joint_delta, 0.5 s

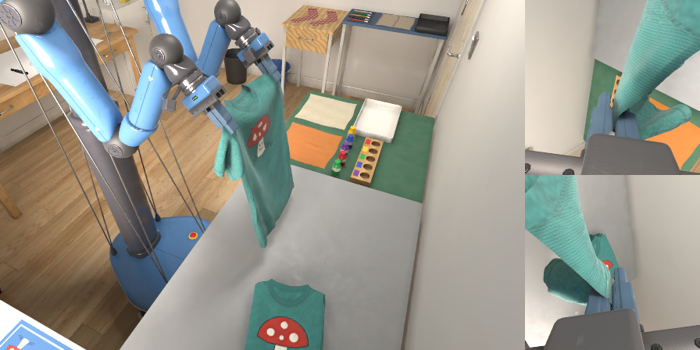R joints -17 13 140 -13 -111 -81, 510 -129 471, 67 -1 -74, 74 -1 67, 6. L joints -11 12 141 -8 -111 -85, 512 161 469, 67 0 -74, -74 0 -67, 7. Torso joints 844. Base. Camera 854 -730 958, -29 67 -68, 92 40 1

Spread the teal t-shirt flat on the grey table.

R503503492503504500494 L501503492501503500494 B372529500
